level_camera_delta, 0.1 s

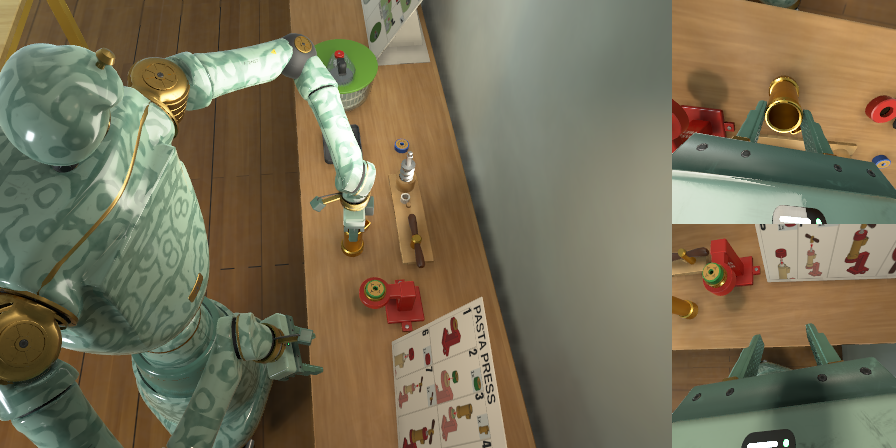R -54 1022 321, 55 82 13, 24 0 -97, 60. L 35 1096 657, 0 100 1, 1 -1 100, 48. Camera 1198, -1 85 52, 100 1 0

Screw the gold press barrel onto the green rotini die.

R500500500 L501487499500500500490
